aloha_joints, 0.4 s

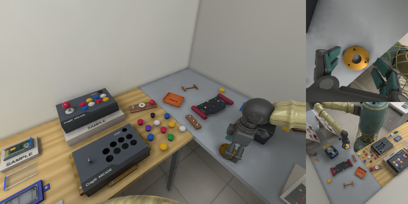R joints 123 50 52 132 98 68 -9, 546 -185 34, 0 0 -100, -99 14 0, 94. Torso joints 518. Base. Camera 130 28 576, 71 26 -65, 34 -94 0
[2.140, 0.877, 0.912, 2.300, 1.711, 1.190, -0.156, 0.84, 0.518, 0.000, 0.000, 0.000]

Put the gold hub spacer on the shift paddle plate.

[2.115, 0.870, 0.895, 2.300, 1.675, 1.167, -0.144, 0.84, 0.519, 0.000, 0.000, 0.000]
